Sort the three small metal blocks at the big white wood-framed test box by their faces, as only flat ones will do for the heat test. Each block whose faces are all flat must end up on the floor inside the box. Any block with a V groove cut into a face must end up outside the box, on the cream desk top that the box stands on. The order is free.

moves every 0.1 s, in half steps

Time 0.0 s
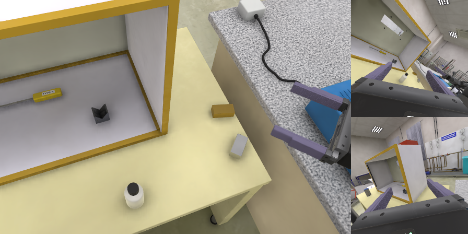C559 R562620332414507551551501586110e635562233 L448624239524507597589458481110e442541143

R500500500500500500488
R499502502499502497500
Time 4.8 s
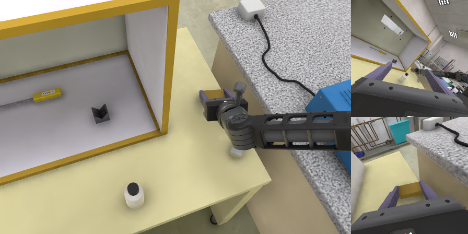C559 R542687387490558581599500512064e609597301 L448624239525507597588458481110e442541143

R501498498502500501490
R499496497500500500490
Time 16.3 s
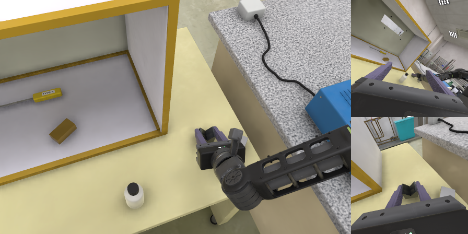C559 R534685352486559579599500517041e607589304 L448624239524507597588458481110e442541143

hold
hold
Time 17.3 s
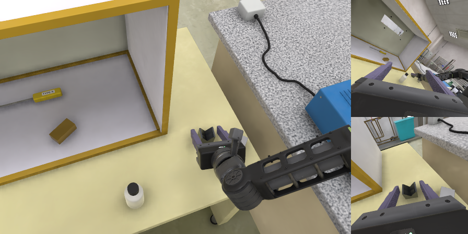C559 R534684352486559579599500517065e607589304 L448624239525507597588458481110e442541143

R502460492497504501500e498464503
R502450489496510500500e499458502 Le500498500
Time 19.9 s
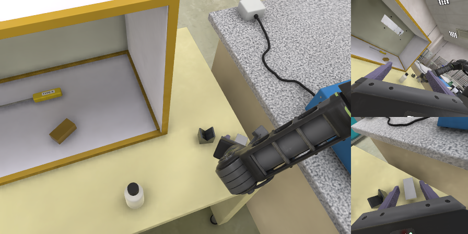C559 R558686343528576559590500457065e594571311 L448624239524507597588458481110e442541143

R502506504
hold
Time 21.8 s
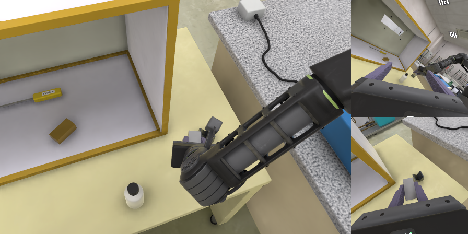C559 R520669335504577564600500495032e578561314 L448624239524507597588458481110e442541143

R390500489500472500500e443526518
R392502507501474503500e446522513
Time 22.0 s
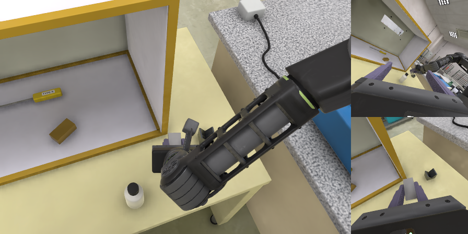C559 R508669334497577564600499506032e572564316 L448624239524507597588458481110e442541143

R395504525501474503500e463534511
R404506546502474501500e484548512
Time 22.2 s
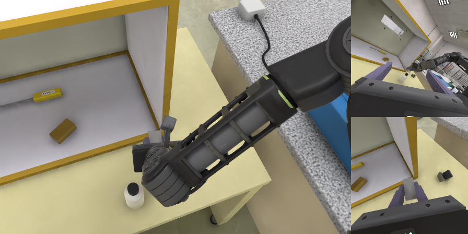C559 R496670337491577563599499515032e567568317 L448624239524507597588458481110e442541143

R413508563502476501500e498558511
R426512575501480503500e505560507
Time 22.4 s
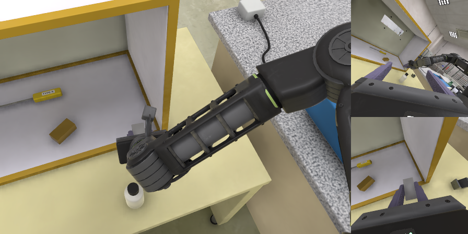C559 R486671343485577562597499524032e566574318 L448624239524507597588458481110e442541143

R438516582501484503500e504556505
R453518577503488502500e498552503
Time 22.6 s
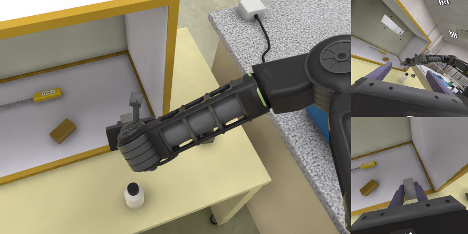C559 R479673352481577561595500530032e566581319 L448625239524507597588458481110e442541143

R468520563503492502500e497548501
R484518544e503538499
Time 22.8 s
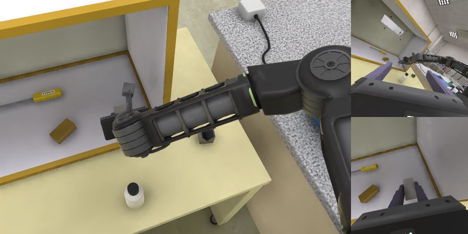C559 R475676359479576561594499533032e565586319 L448624239524507597589458481110e442541143

R496514528502498501500e503522499
hold
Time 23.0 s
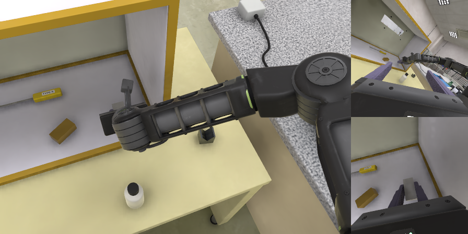C559 R474678363478576561594500534032e565589319 L448624239524507597588458481110e442541143

R502500501500500500500
hold
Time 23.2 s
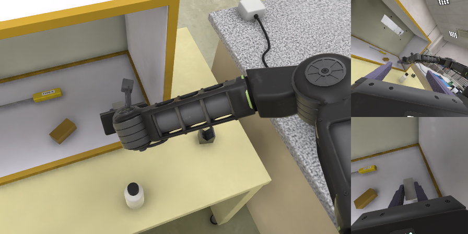C559 R474678363478576561594500534032e565589319 L448624239524507597588458481110e442541143

hold
R499506502
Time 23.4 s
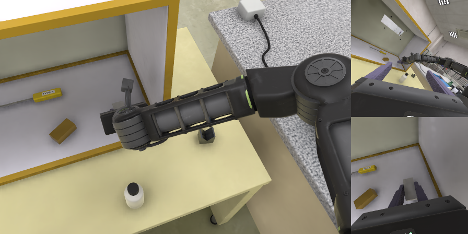C559 R474678363478576561594500534032e565589319 L448624239525507597588458481110e442541143

R498514503
R498516503
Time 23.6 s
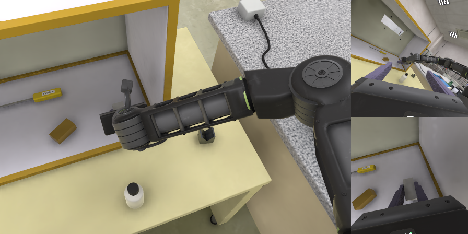C559 R473680363478576561594500534032e564590319 L448624239524507597588458481110e442541143

R500516504
R501512503
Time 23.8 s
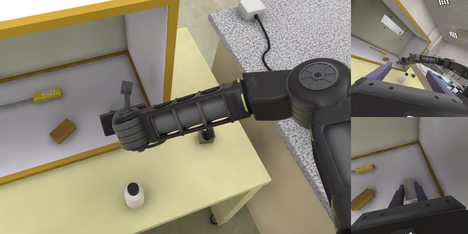C559 R473682364478576561594500534032e563592319 L448624239524507597588458481110e442541143

R501506503499500502524
hold
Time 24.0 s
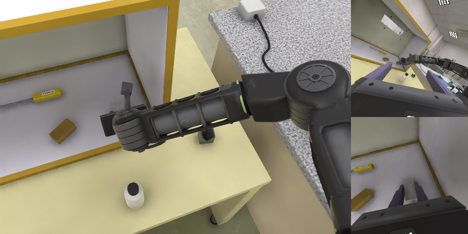C559 R473683364478576561594500534032e563592319 L448624239524507597588458481110e442541143

hold
hold
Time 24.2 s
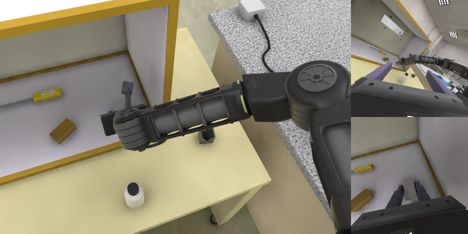C559 R473683364478576561594500534044e564592319 L448624239525507597588458481110e442541143

hold
hold
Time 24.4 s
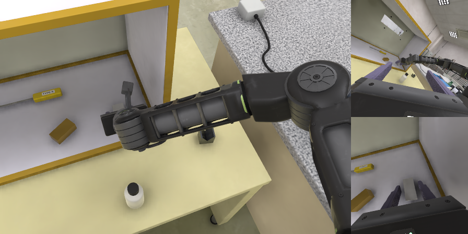C559 R473683364478576561594500534056e564592319 L448624239525507597588458481110e442541143

R501498498
R501488494
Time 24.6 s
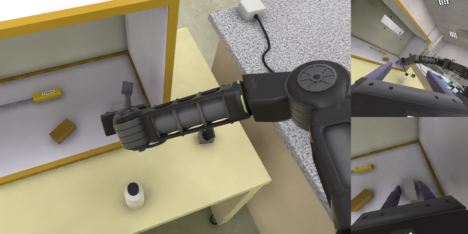C559 R473683364478576561594500534056e564592319 L448624239525507597588458481110e442541143

R504476486502500501540
R505458475502500501540
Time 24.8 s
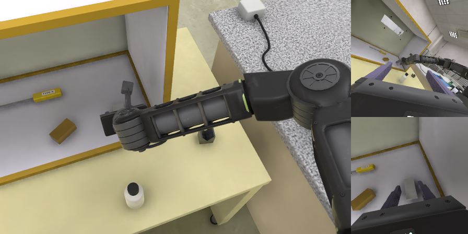C559 R473681363477576561594501534056e564591319 L448624239525507597588458481110e442541143

R504444458503498499540e511462502
R502440437504492500540e511460502
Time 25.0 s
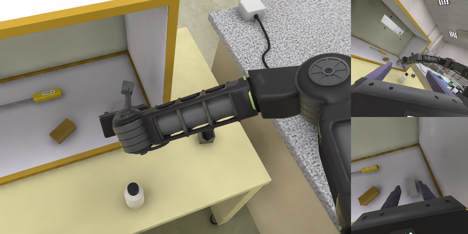C559 R474675359477575562594500535060e566587319 L448624239525507597588458481110e442541143

R501444419505488503540e517466498
R504450421505486503540e520468498
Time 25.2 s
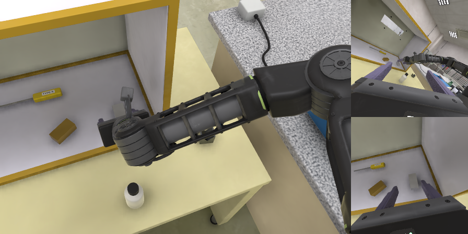C559 R474668350473574562592501539078e568583319 L448624239525507597588458481110e442541143

R508458431506484501532
R509472452504490500500
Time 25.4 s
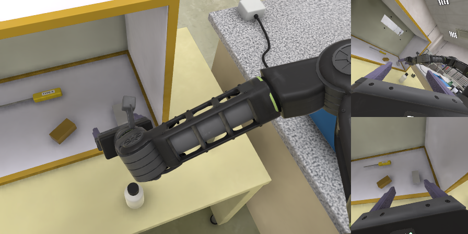C559 R474664342469572562589500545096e570580319 L448624239525507597588458481110e442541143

R504482472502496501500
R501490487502498501500
